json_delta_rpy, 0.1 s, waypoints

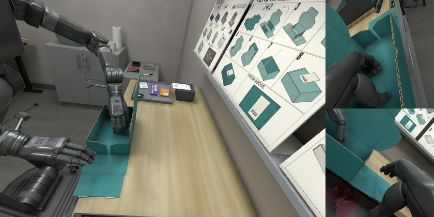R 372 -191 865, 49 6 -87, 86 11 49, 96, tips 15 -12 123, 21 105 124, 4 106 125, -12 107 122, -28 105 102. L 440 21 838, 0 -1 -100, -39 92 0, 51, tips 15 -14 125, 21 -79 125, 4 -80 125, -12 -79 122, -27 -82 109. Base. Camera 591 -503 1303, 7 83 -55, 99 0 13

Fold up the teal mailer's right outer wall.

{"right": {"position": {"x": -20.3, "y": 0.2, "z": -30.1}, "rotation": {"roll": 1.4, "pitch": -12.2, "yaw": -2.4}, "thumb": {"thumb_x": 0.0, "thumb_y": -0.3, "thumb_z": 0.6}, "index": {"index_x": -0.1, "index_y": 0.0, "index_z": 0.5}, "middle": {"middle_x": 0.1, "middle_y": 0.2, "middle_z": 0.0}, "ring": {"ring_x": 0.1, "ring_y": -0.3, "ring_z": 0.1}, "little": {"little_x": -0.1, "little_y": 0.2, "little_z": 0.1}}, "left": {"position": {"x": -2.9, "y": 4.1, "z": -10.2}, "rotation": {"roll": 0.5, "pitch": 0.5, "yaw": -0.1}, "grip": 0.55, "thumb": {"thumb_x": 0.8, "thumb_y": 0.3, "thumb_z": 0.4}, "index": {"index_x": -0.1, "index_y": 0.8, "index_z": 0.2}, "middle": {"middle_x": -0.8, "middle_y": -1.2, "middle_z": 0.7}, "ring": {"ring_x": 0.0, "ring_y": -0.1, "ring_z": 0.0}, "little": {"little_x": 0.0, "little_y": 0.1, "little_z": 0.0}}, "base": {"forward": 0.2, "left": 0.2, "turn_left": 0.0}}
